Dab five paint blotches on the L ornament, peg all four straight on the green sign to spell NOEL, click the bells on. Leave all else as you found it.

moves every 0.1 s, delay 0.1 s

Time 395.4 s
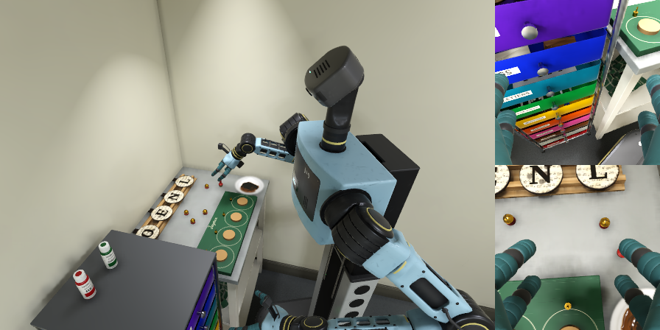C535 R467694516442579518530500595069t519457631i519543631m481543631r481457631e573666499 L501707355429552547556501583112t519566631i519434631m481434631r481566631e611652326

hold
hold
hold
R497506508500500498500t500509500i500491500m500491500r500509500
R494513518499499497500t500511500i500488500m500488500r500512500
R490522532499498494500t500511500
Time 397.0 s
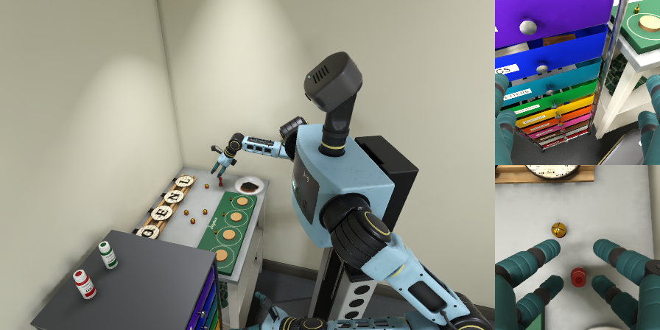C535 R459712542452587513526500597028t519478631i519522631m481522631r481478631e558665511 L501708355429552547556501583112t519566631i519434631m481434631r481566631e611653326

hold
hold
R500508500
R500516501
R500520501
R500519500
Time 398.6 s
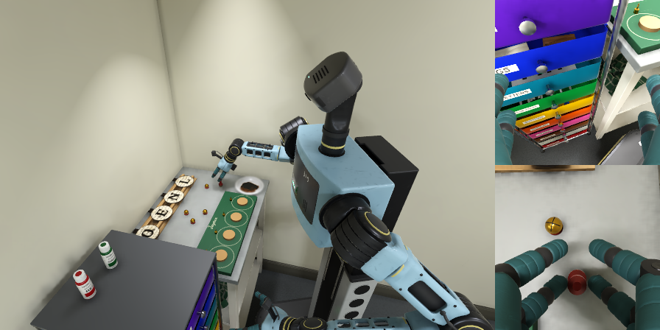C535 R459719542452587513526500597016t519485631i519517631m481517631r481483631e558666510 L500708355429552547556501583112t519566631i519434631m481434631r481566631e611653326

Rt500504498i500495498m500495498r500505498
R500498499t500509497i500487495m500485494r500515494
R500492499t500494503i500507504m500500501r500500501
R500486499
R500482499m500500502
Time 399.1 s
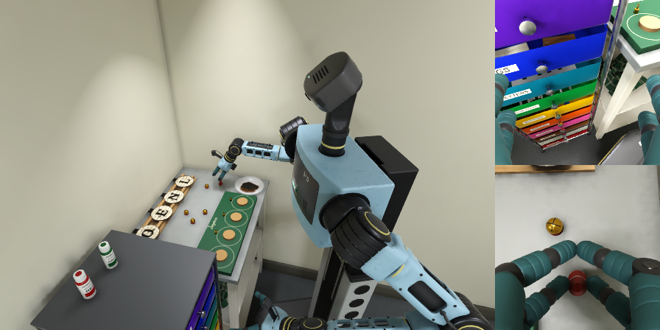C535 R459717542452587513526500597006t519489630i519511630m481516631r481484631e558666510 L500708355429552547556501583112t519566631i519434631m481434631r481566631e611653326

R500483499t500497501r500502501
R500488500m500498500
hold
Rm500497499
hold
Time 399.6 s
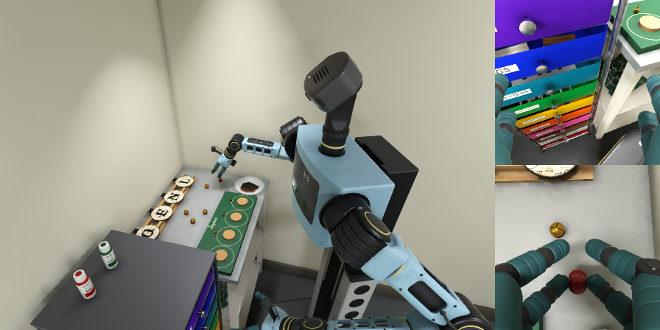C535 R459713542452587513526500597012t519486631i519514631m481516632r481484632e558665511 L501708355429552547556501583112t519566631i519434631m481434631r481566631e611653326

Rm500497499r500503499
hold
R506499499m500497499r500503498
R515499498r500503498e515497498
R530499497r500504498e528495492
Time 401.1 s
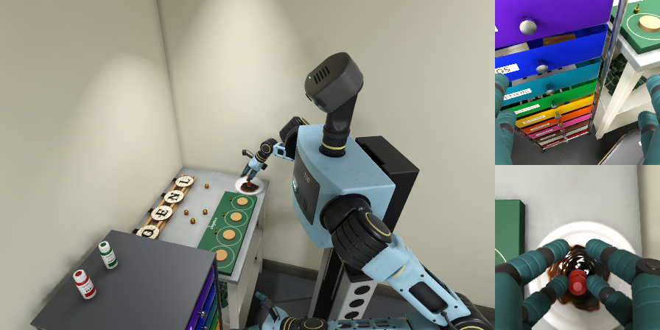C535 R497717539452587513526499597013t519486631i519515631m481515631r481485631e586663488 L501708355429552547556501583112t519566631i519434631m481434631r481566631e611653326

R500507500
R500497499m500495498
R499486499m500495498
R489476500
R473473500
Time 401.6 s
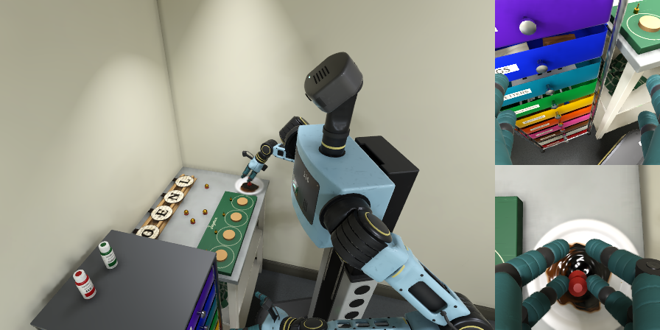C535 R497715539452587513526499597013t519486631i519515631m481515631r481485631e586663488 L501708355429552547556501583112t519566631i519434631m481434631r481566631e611653326

R455477500
R441486499
R433492499m500494498r500505499
R430496499e445512532
R430497499e443508530
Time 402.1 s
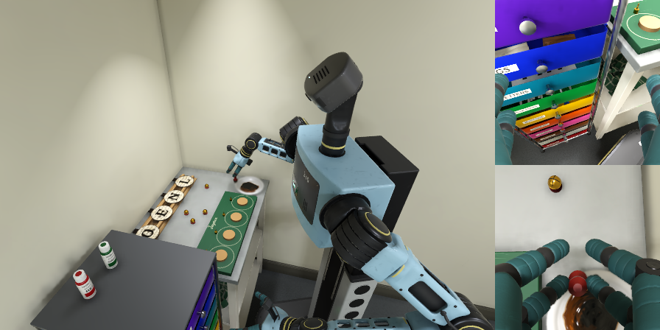C535 R476709538452587513526500597013t519486631i519515631m481515631r481485631e573667498 L501708355429552547556501583112t519566631i519434631m481434631r481566631e611653326

R430497499
R430497499
R430497499
R430497499
R430497499r500506498
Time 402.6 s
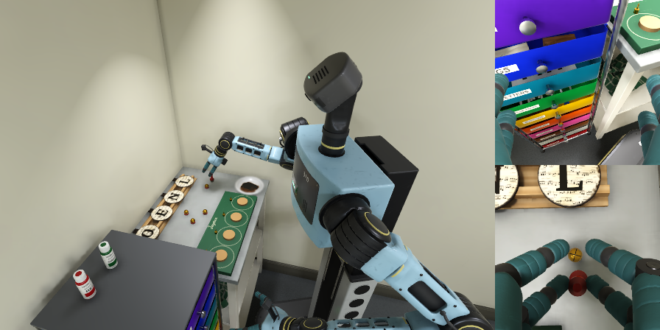C535 R442709538453587513526500597013t519486631i519515631m481515631r481485631e541669510 L500708355429552547556501583112t519566631i519434631m481434631r481566631e611653326

R432497499
R435499499
R444500499m500494498
R457502498
R473502498
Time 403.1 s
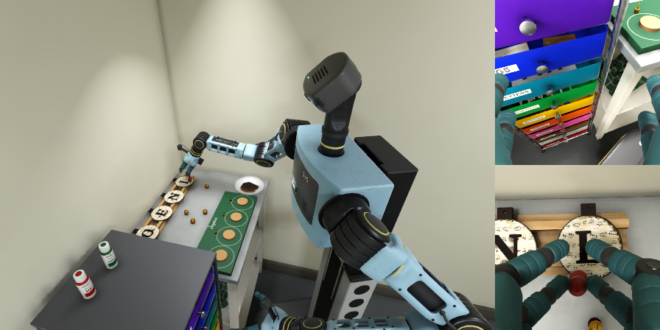C535 R416709538453587513526499597013t519486631i519515631m481515631r481485631e515664508 L500708355429552547556501583112t519566631i519434631m481434631r481566631e611653326

R487501498
hold
hold
hold
Rr500507498
hold
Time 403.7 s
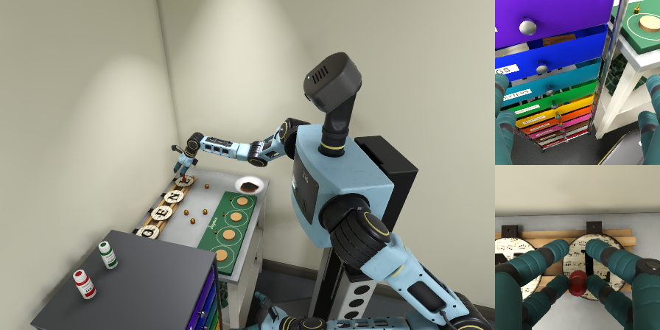C535 R412709538452587513526499597013t519486631i519515631m481515631r481485631e512663507 L500708355429552547556501583112t519566631i519434631m481434631r481566631e611653326

Rm500493498
R502499499
hold
hold
Rr500507497
R501499499
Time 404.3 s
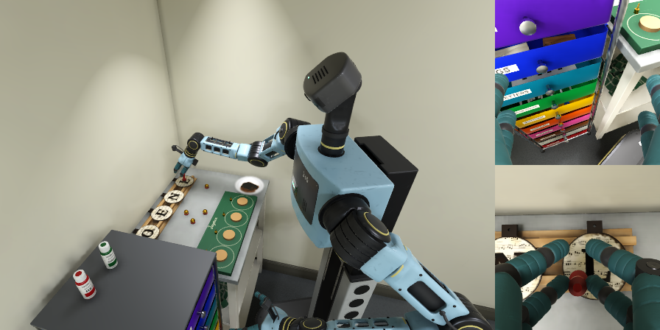C535 R413709538452587513526499597013t519486631i519515631m481515631r481485631e512663507 L500708355429552547556501583112t519566631i519434631m481434631r481566631e611653326

hold
hold
hold
R500504499
R499510499
R500512499
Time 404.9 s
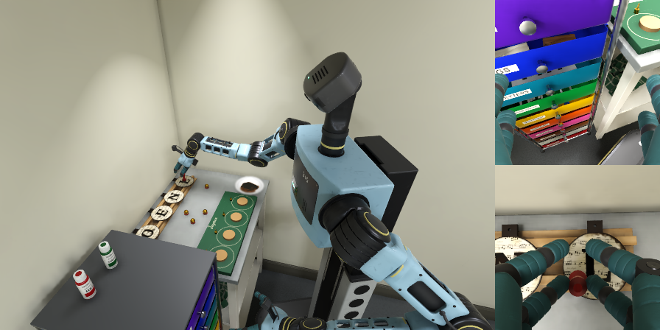C535 R413710537452587513526500597013t519486631i519515631m481515631r481485631e512664506 L500708355429552547556501583112t519566631i519434631m481434631r481566631e611653326

R500511499
R501506500
hold
R501496500
R499492500m500492497
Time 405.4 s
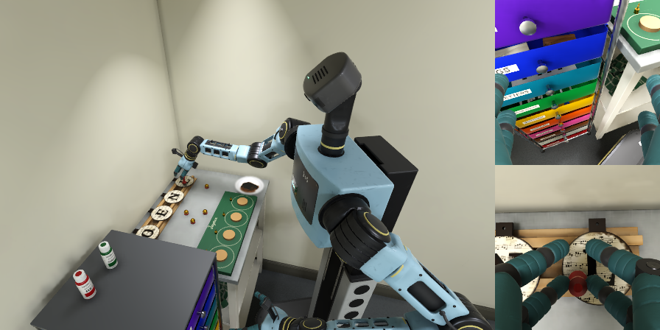C535 R412714537452587513526500597013t519486631i519515631m481515631r481485631e511664506 L500708355429552547556501583112t519566631i519434631m481434631r481566631e611653326

R486489504
R475490508r500506498
R477496507
R487502504
R497507501
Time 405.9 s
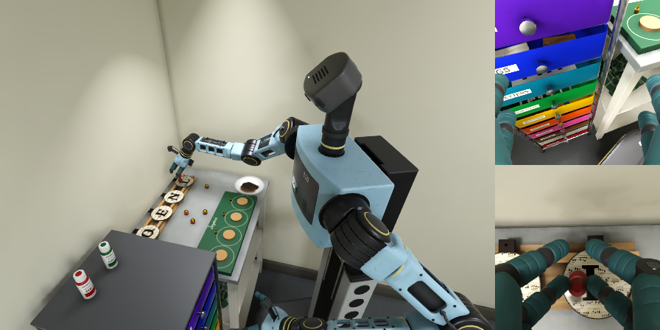C535 R405711540452587513526500597013t519486631i519515631m481515631r481485631e502659504 L500708355429552547556501583112t519566631i519434631m481434631r481566631e611653326

R501507500r500507498
R501505499
R501502499
R500496499
R501492502
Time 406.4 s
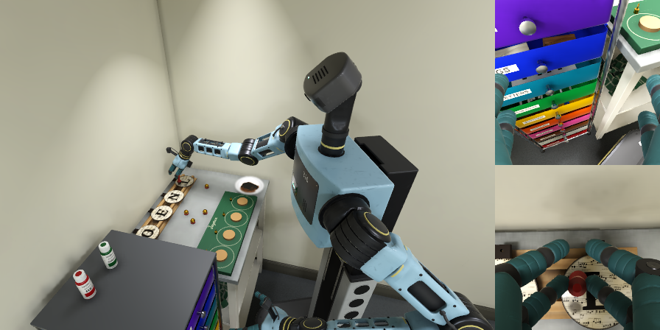C535 R405714540452587513526500597013t519486631i519515631m481514631r481485631e502659504 L500708355429552547556501583112t519566631i519434631m481434631r481566631e611653326

R499489516
R498490528
R499496526
R500503515
R501507504r500508498
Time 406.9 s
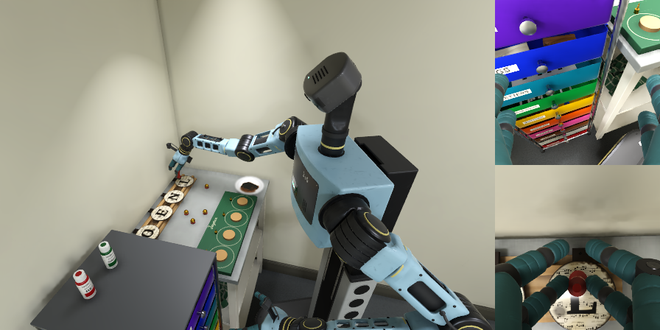C535 R404711547452587513526500597013t519486631i519515631m481514631r481485631e498654505 L500708355429552547556501583112t519566631i519434631m481434631r481566631e611653326

R501507500
R502505499
hold
R501496500r500508497
R503491499m500493498
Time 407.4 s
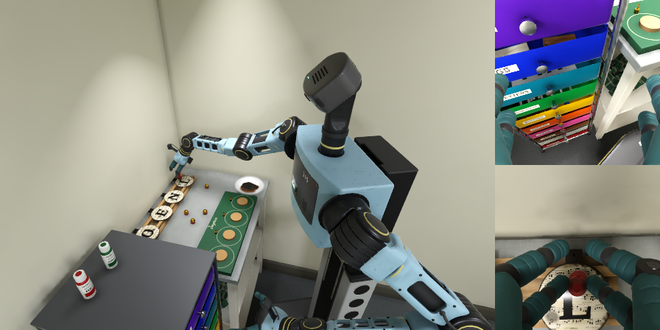C535 R404714548452587513526500597013t519486631i519515631m481514631r481485632e497652504 L500708355429552547556501583112t519566631i519434631m481434631r481566631e611653326

R515486499
R532484497e545523518
R550487495
R562493492
R568499491
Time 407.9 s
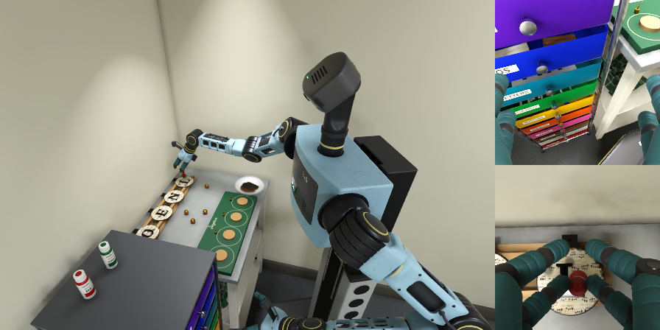C535 R415709547452587514526499597013t519486631i519515631m481515631r481485631e516662511 L500708355429552548556501583112t519566631i519434631m481434631r481566631e611653326

R570502491
R570503491m500492497
R571503492
R571502493
R571502493r500507497
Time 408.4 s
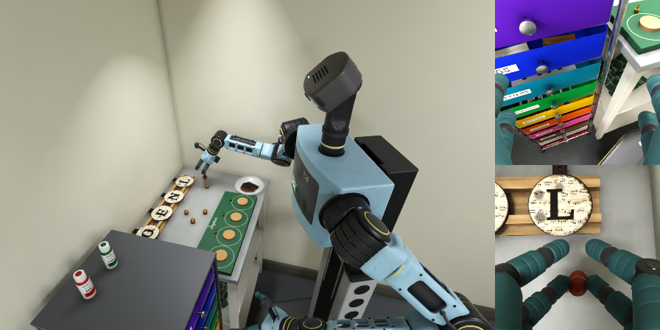C535 R445710544451586514526499597013t519486631i519515631m481515631r481485631e546668511 L500708355429552548556501583112t519566631i519434631m481434631r481566631e611653326

R571503493
R571503493
R570503493e561491473
R570503493e558486471
R569504493
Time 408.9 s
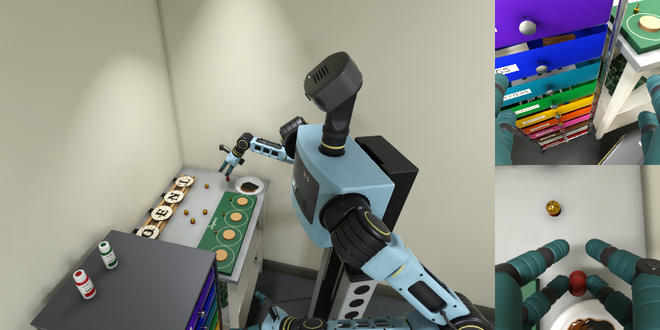C535 R472710541451586513526499597013t519486631i519515631m481515631r481485631e568668502 L501708355429552547556501583112t519566631i519434631m481434631r481566631e611653326

R565505493
R548512495
R529520497
R512522499r500508497
R504519500
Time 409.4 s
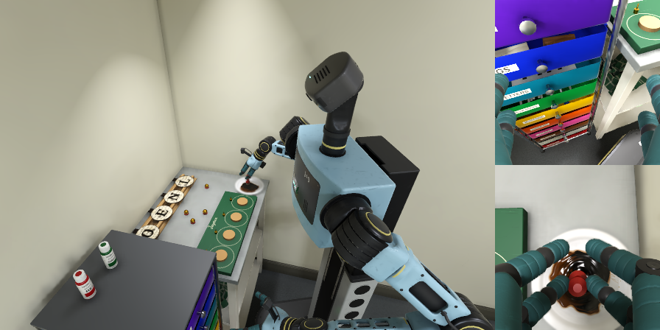C535 R496715539451586513526499597013t519486631i519515631m481515631r481485631e586662489 L501708355429552547556501583112t519566631i519434631m481434631r481566631e611653326

hold
R500505499
Rm500492497
hold
hold
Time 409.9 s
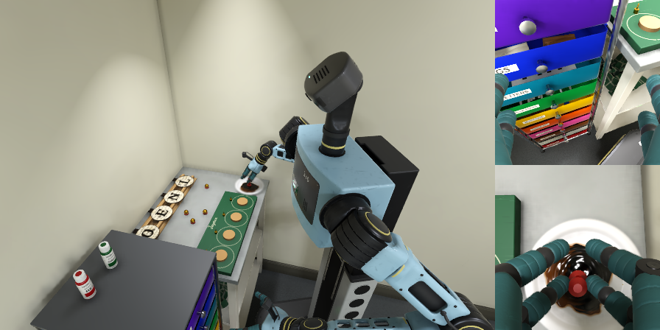C535 R497719539452587513526499597013t519486631i519515631m481515631r481486631e586663488 L501708355429552547556501583112t519566631i519434631m481434631r481566631e611653326

hold
R498488500
R494476501
R478470504
R459475507
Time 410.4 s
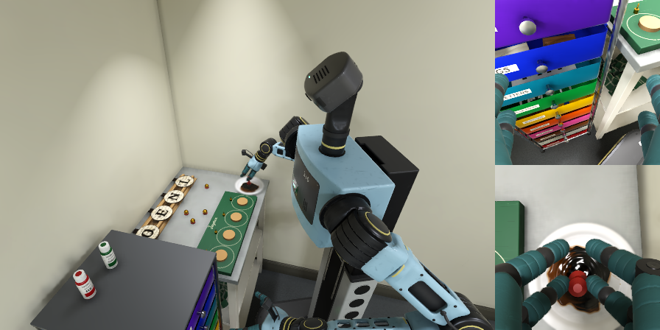C535 R495713539452587513526500597013t519486631i519515631m481515631r481485631e585662491 L501708355429552547556501583112t519566631i519434631m481434631r481566631e611653326

R442484510r500507498e460511539
R434492511
R432495512
R432496512
R432496511
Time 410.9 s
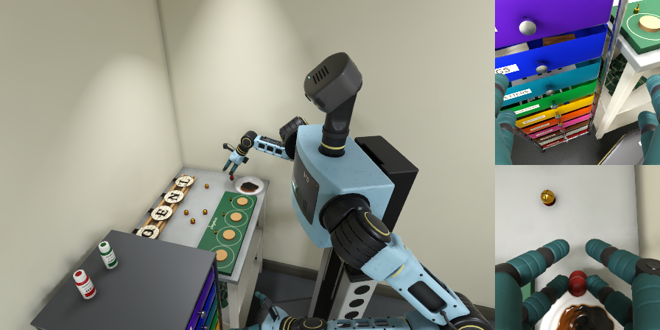C535 R468709544452587513526500597013t519486631i519515631m481515631r481485631e564667506 L501708355429552547556501583112t519566631i519434631m481434631r481566631e611653326

R432497510
R432497510e437493521
R432497511e436489518
R432497511
R432497511
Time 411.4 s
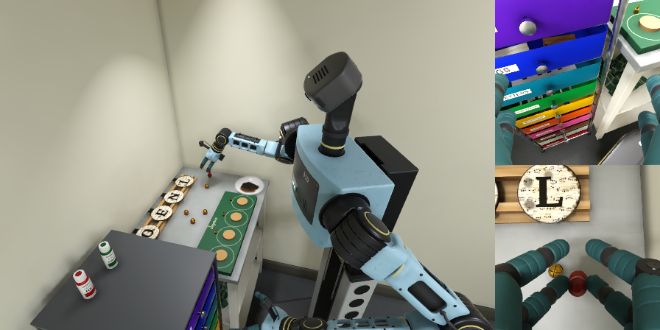C535 R438708548453587513526500597013t519486631i519515631m481515631r481485631e536664515 L500708355429552547556501583112t519566631i519434631m481434631r481566631e611653326

R433499511
R435500511
R446503509r500508498
R459505506
R476507502
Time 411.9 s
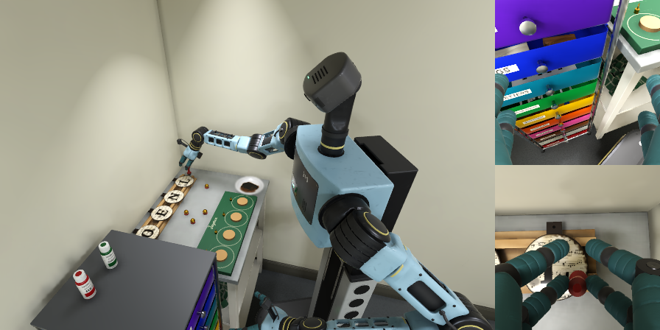C535 R414709553453587513526500597013t519486631i519515631m481515631r481485631e511657513 L500708355429552547556501583112t519566631i519434631m481434631r481566631e611653326

R489508500r500508497
R497510499
R500510499
R501507499m500492498
R501502499
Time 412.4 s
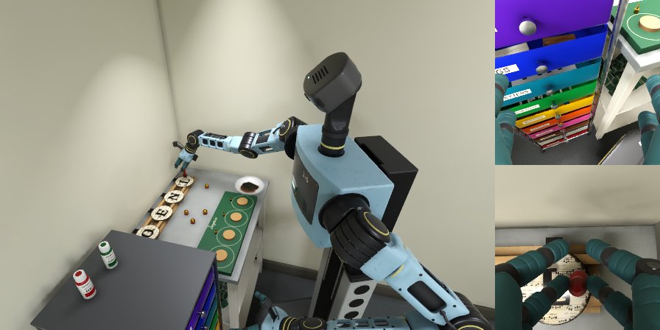C535 R410713553452587513526500597013t519486631i519515631m481515631r481485631e502653509 L500708355429552547556501583112t519566631i519434631m481434631r481566631e611653326

R501496499
R502492497
R509489489
R517490479
R517496480m500491497
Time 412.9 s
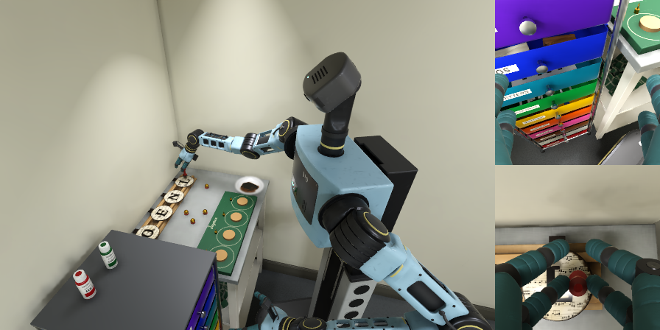C535 R412711550452587514526499597013t519486631i519515631m481515632r481486631e508657510 L500708355429552547556501583112t519566631i519434631m481434631r481566631e611653326

R511503487
R504508495r500507497
R501510498
hold
hold
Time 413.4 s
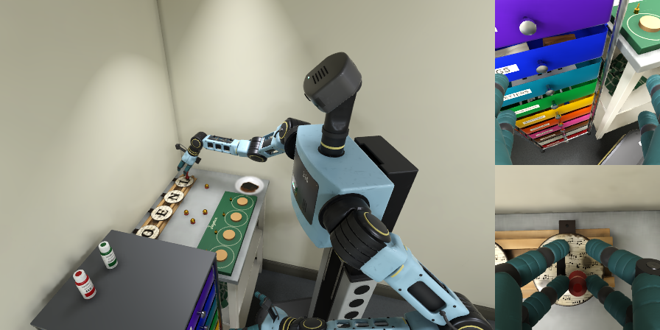C535 R414714547452587513526499597013t519486631i519515631m481515631r481485631e511660510 L500708355429552547556501583112t519566631i519434631m481434631r481566631e611653326

R502496499m500492496
R503491499
R512486498r500508497
R525485497
R544489494m500492497
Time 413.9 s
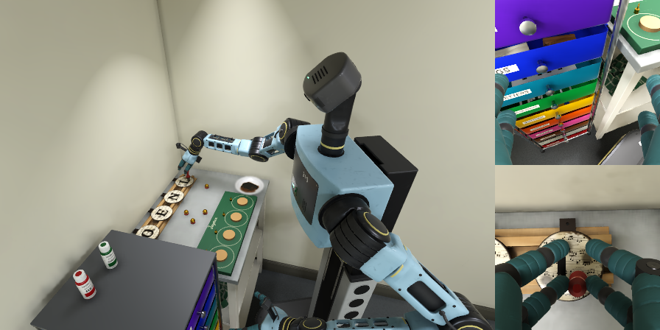C535 R418710547452587513526499597013t519486631i519515631m481514631r481485631e516661512 L500708355429552547556501583112t519566631i519434631m481434631r481566631e611653326

R558495492
R567500490
R570502491e570507500
R571503491e569505494
R567505491m500492498e564503489
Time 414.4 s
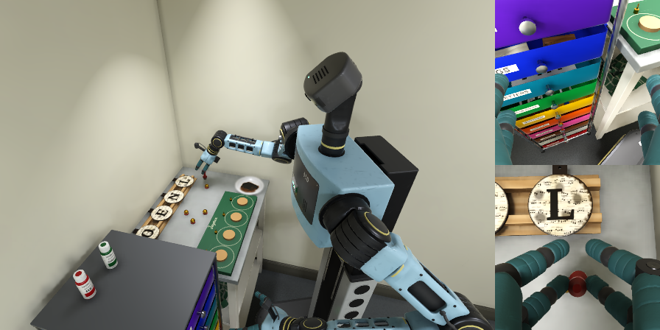C535 R445710543451586513526499597013t519486631i519515631m481514631r481485631e544665514 L500708355429552548556501583112t519566631i519434631m481434631r481566631e611653326

R552512493
R534518496
R517516498
hold
hold
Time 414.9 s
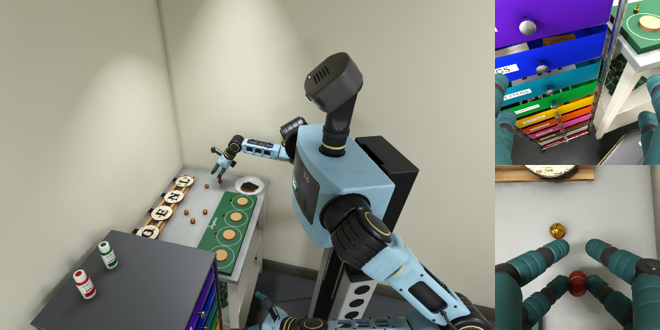C535 R459715542452586513526499597013t519486631i519515631m481515631r481485631e557667510 L501708355429552547556501583112t519566631i519434631m481434631r481566631e611653326

hold
hold
hold
R500505500
R499511500
R499514500
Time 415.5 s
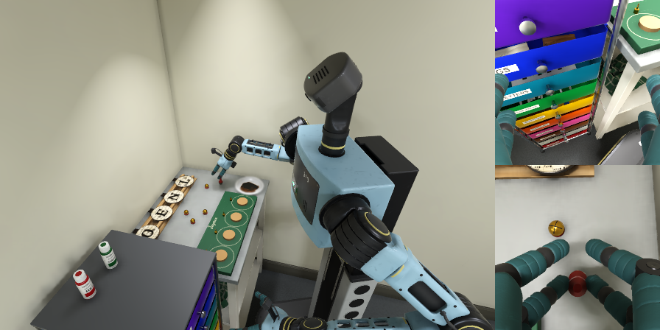C535 R459717542452587513526500597013t519486631i519515631m481515631r481485631e557667509 L501708355429552547556501583112t519566631i519434631m481434631r481566631e611653326

R499512500t500494500i500506500m500498498r500503498
R500507500t500491500i500509500m500502498r500498499
Ri500508500m500504498r500497499
Rm500504499r500496500
Rm500505500r500495500
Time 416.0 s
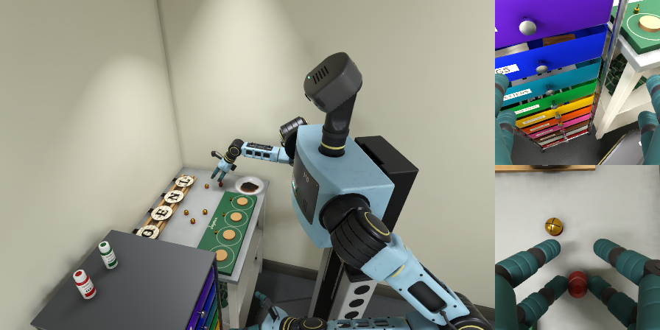C535 R459720542452587513526500597029t519477631i519523631m481518630r481483630e557668509 L501708355429552547556501583112t519566631i519434631m481434631r481566631e611653326

Rm500505501r500495501
Rr500496501
Rm500503501r500497501
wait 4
R499499500
hold
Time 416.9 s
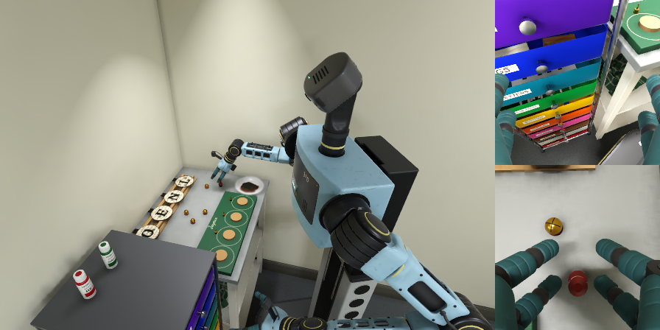C535 R459720542452587513526500597030t519477631i519523631m481523631r481477631e557668509 L500708355429552547556501583112t519566631i519434631m481434631r481566631e611653326

hold
R500500499
hold
hold
R497490498t500488500i500511500m500512501r500488500
R492482495t500477500i500523500m500524501r500476500
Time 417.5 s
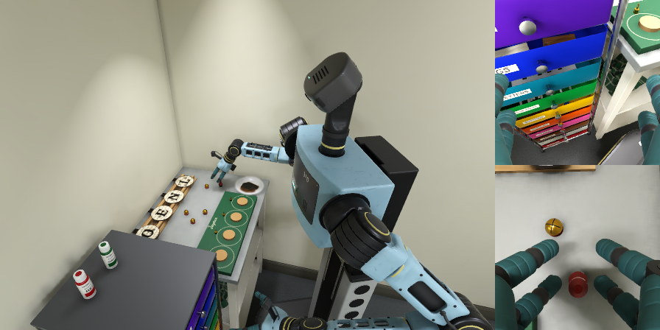C535 R458719542452587513526500597034t519475631i519525631m481525631r481476631e556668509 L501708355429552547556501583112t519566631i519434631m481434631r481566631e611653326

R476482488t500467500i500534500m500534500r500466500
R460490479t500473499i500529499m500528499r500471499
R446497473500499500500t500484499e455503505
R440501470
R438501469
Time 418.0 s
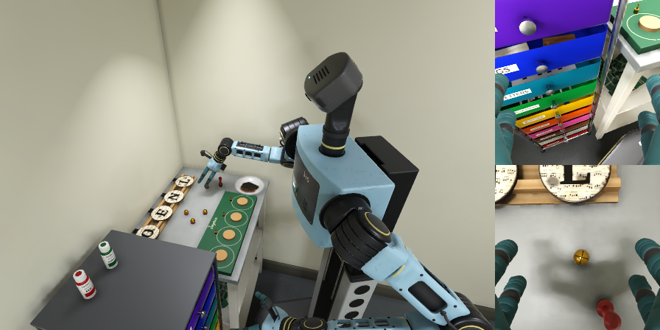C535 R442716534452587513525499597102t519441631i519559631m481558631r481441631e543669510 L500708355429552547556501583112t519566631i519434631m481434631r481566631e611653326

R438501469r500499500
R438501468499499501500m500501500
R439501468
R443503470
R449505474
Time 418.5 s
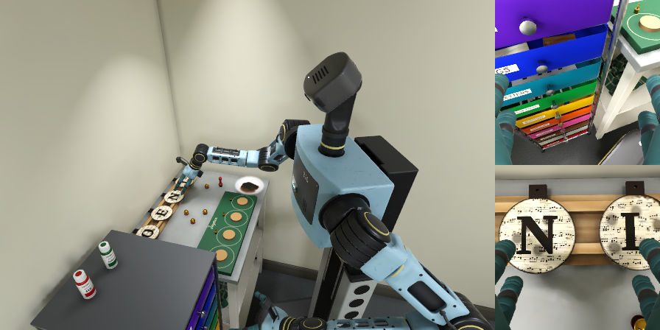C535 R415717521452587512525500597104t519440631i519560631m481560631r481440631e517669503 L500708355429552547556501583112t519566631i519434631m481434631r481566631e611653326

R460507479
R472507484
R485505490
hold
hold
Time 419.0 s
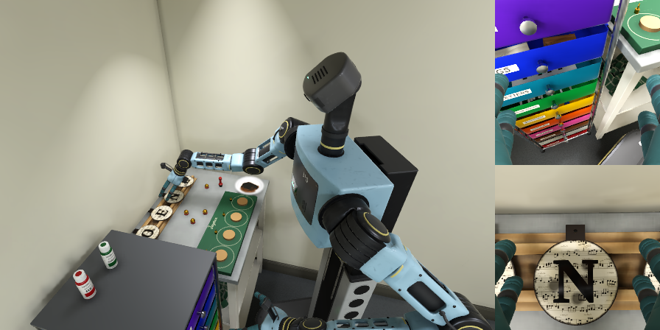C535 R403720514452587512524500597104t519440631i519560631m481560631r481440631e505666497 L500708355429552547556501583112t519566631i519434631m481434631r481566631e611653326

hold
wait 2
R500505499
R501511500
R501515500501500500500
R501515500
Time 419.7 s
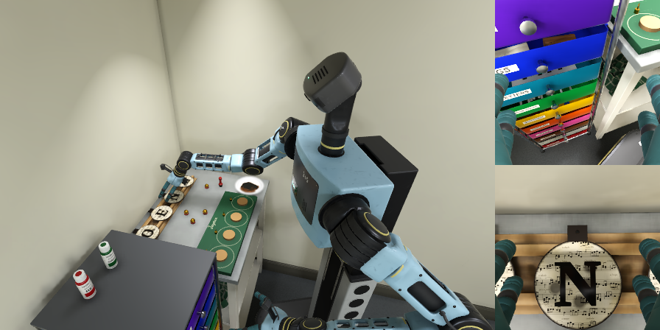C535 R403722514452587512524500597104t519440631i519560631m481560631r481440631e505667496 L500708355429552547556501583112t519566631i519434631m481434631r481566631e611653326

R501513499
R501511499
R502507500
hold
hold
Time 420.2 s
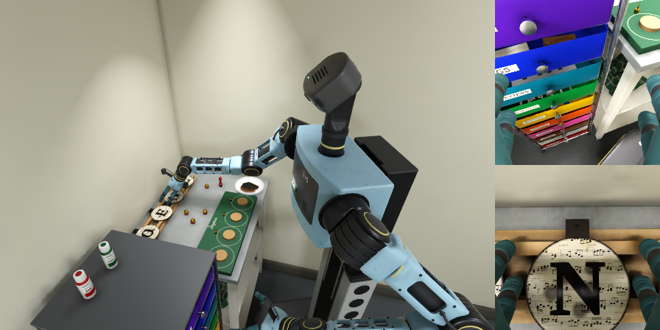C535 R403727514452587512524500597104t519440631i519560631m481560631r481440631e504667495 L500708355429552547556501583112t519566631i519434631m481434631r481566631e611653326

Rt500505500i500495500m500494500r500505500
hold
Rt500505500i500495500r500505500
Rt500508501i500487502m500487502r500513502
R501498499t500516502i500474502m500474502r500526502
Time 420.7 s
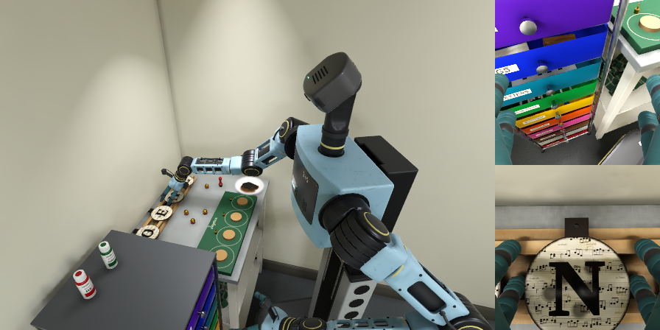C535 R403728514452587512524500597094t519445631i519555631m481556631r481444631e504667495 L500708355429552547556501583112t519566631i519434631m481434631r481566631e611653326

R501492499t500499500i500501500m500499500r500502500
R501485499
R501481500
R501481500
R500487500m500498500
